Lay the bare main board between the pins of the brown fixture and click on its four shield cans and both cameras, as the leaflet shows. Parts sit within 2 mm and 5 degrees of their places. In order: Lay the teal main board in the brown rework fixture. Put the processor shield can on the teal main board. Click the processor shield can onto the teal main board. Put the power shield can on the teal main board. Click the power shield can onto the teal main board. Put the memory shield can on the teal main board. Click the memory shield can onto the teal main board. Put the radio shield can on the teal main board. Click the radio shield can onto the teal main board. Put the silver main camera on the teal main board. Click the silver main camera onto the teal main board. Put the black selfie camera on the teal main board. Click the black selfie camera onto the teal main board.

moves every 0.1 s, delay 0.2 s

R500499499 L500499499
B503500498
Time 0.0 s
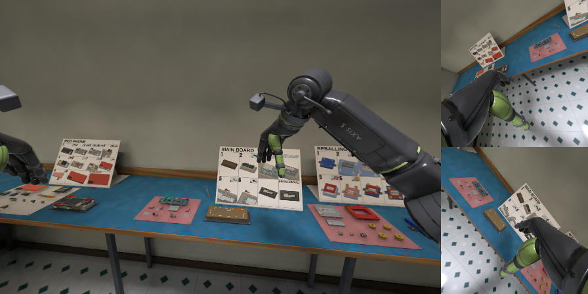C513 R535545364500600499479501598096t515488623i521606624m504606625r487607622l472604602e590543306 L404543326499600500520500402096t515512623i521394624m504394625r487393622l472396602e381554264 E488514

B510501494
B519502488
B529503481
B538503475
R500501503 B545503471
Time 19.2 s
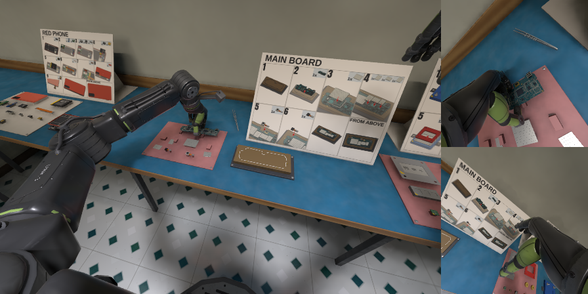C544 R597532335500600499527501596096t515488623i521606624m504606625r487607622l472604602e619529259 L482611383494597476481475405028t516483607i516424607m506457574r490459566l478461560e422570322 E516544

Lt501495500i501505501
Lt500500499i500501499
Lt500497499i500504499m500500498r500500499l501500498
Lm500500497r500500497
Lm500500497l501500497
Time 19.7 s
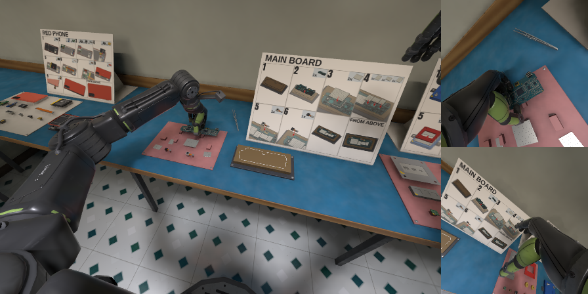C544 R597532336500600499527501596096t515488623i521606624m504606625r487607622l472604602e619529259 L482611383494597476481475405024t516480607i517427608m506457574r490459566l478461560e422570322 E516544

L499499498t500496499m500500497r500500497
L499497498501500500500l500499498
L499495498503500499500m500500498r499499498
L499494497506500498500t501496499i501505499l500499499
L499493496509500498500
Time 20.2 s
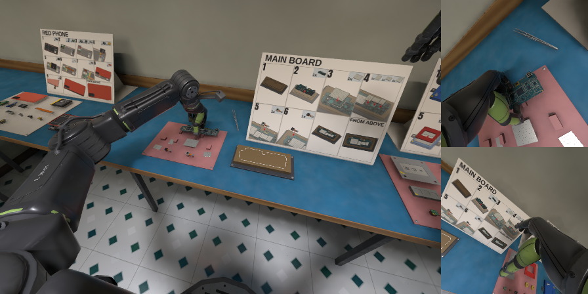C544 R597532336500600499527501596096t515488623i521606624m504606625r487607622l472604602e619529259 L482610383494597476481475405023t516480606i516427608m506457570r491460562l479461556e422570322 E516544

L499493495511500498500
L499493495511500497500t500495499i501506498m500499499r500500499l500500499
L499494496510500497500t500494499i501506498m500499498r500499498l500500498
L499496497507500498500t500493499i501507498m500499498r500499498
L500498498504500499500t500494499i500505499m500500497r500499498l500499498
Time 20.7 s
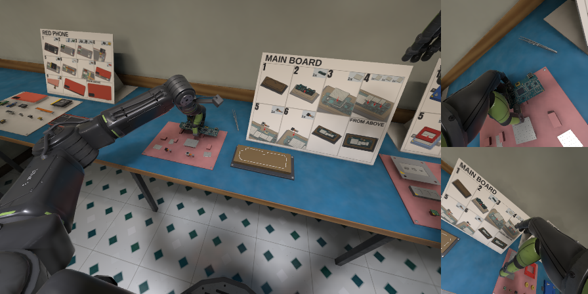C544 R597532335500600499527501596096t515488623i521606624m504606625r487607622l472604602e619529259 L482608381498600493480492402022t517479606i517429608m506456568r490459561l479460555e414571319 E516544

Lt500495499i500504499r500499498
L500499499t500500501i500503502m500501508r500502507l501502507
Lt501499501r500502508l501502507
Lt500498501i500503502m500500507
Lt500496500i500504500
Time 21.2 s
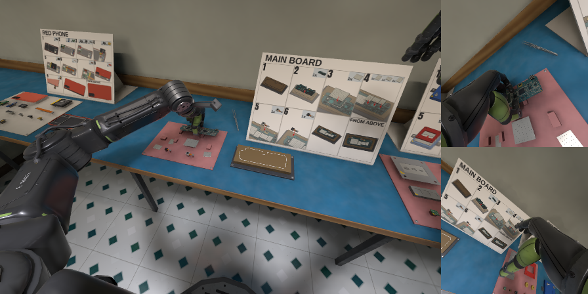C544 R597532336500600499527501596096t515488623i521606624m504606625r487607622l472604602e619529259 L482607381500600500480500402008t517470605i518438606m506456567r490458560l478460554e412572317 E516544

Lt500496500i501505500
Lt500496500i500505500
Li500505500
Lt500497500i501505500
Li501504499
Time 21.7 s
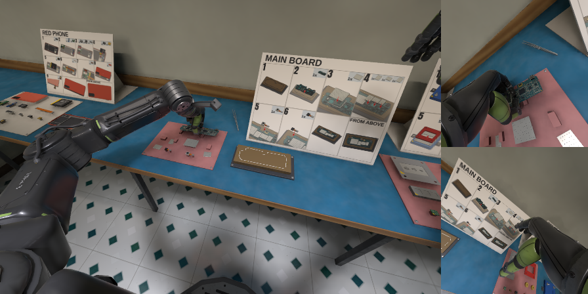C544 R597532336500600499527501596096t515488623i521606624m504606625r487607622l472604602e619529259 L482607381500600500480500402001t517466606i518443608m506457574r490460566l479461559e412572317 E516544

Lt500501500i500498500
L500499502496501501500t499514500i497482500
L500499505491502502500t497520501i497478500
L500500506488503502500t498515501i498481499
L500502506487504502500t499508500
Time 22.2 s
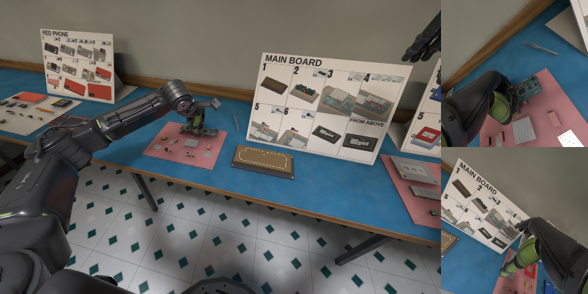C544 R597532335500600499527501596096t515488623i521606624m504606625r487607622l472604602e619529259 L482607381499600497480497402004t517467607i518441608m506456574r490460566l479461559e413572318 E516544

L499504504491503502500e512493507
L499504500496501501500t501501499e505497503
L499504498
L499505498
L499504498
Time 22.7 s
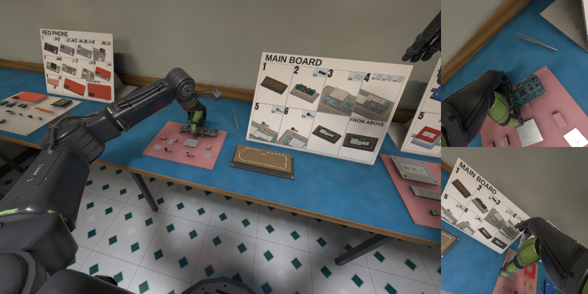C544 R597532335500600499527501596096t515488623i521606624m504606625r487607622l472604602e618529259 L481609383495598479475479405029t516483607i516422607m506456574r490460566l479461559e419569321 E516544

L500503498t500501500
hold
L500500499
L500500499
hold
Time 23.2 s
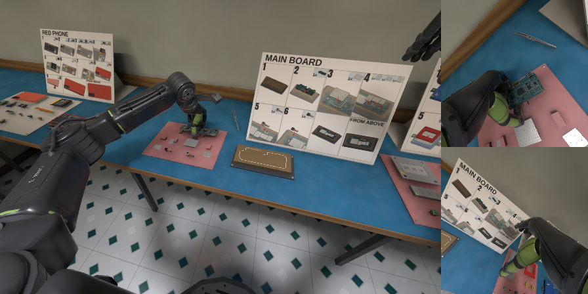C544 R597532335500600499527501596096t515488623i521606624m504606625r487607622l472604602e619529259 L481611383495598480475479405029t516484607i516422607m506456574r490460566l479461559e419570321 E516544

Li499500501
hold
Lt500498500i500502501
Lt501495499i501505500
Lt501495500
Lt501496500i501505500
Lt500499500i500502500
Lt499497499i500504499m500500498r500500498l500500498
Lm500500497r500500497
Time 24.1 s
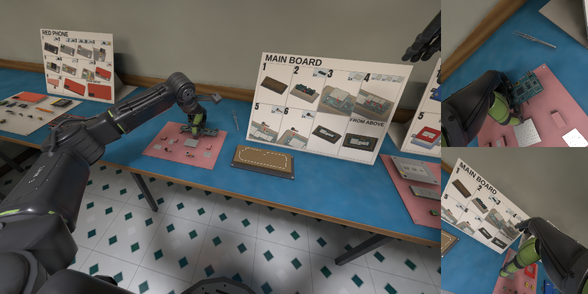C544 R597532336500600499527501596096t515488623i521606624m504606625r487607622l472604602e619529259 L481611383495598480475479405024t517481607i517426608m506456574r490460566l479461559e419570321 E516544

Lt500496499m500500497r500500497l500500497
Lm500500497r500500497
hold
Lm500500498r500499499l501499499
hold
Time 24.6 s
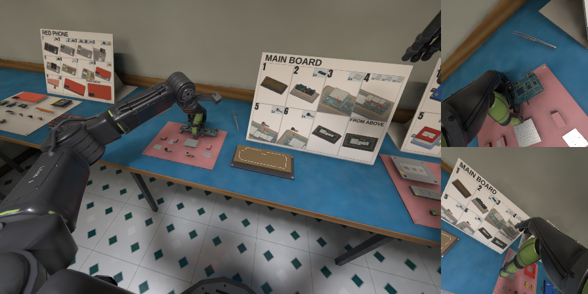C544 R597532336500600499527501596096t515488623i521606624m504606625r487607622l472604602e619529259 L481611383495598480475479405023t516480606i516427607m506456570r490460562l478461556e419570321 E516544

L499500499501500500500
L499498498502500500500
L499497497504500499500
L499496496506500498500i501505499r500500499
L498495494508500498500
L498495493509500498500
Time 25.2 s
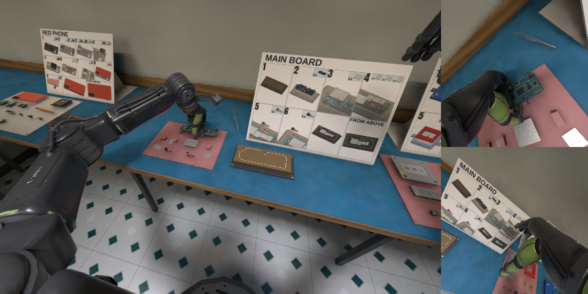C544 R597532336500600499527501596096t515488623i521606624m504606625r487607622l472604602e619529259 L481611383496598483475482405023t516479606i517427607m506456569r490459561l479460555e417570320 E516544

L498496494508500498500
L498497495507500498500
L499497496505500499500
L499498497502500499500
hold
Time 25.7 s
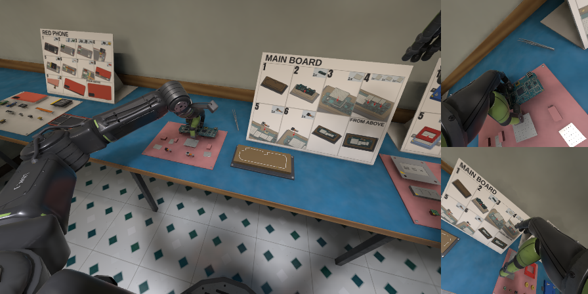C544 R597532336500600499527501596096t515488623i521606624m504606625r487607622l472604602e619529259 L481609380500600498475498403022t516479606i517427608m506456569r490459561l479460555e410572316 E516544

L500499499
hold
hold
L504493497501500500500t501496499
L509489493
L517488488
